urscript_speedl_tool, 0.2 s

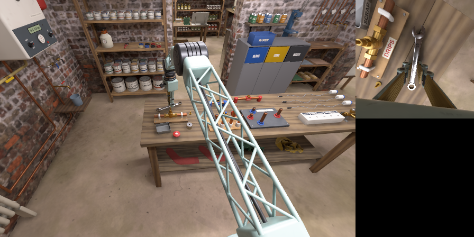R -57 775 1008, 0 100 0, -42 0 91, 19. Camera 815, 0 68 73, 100 0 0

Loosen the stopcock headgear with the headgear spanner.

speedl(in_tool([0.004, 0.001, 0.062, -0.01, 0.00, 0.11]), a=5)
rq_move(255)
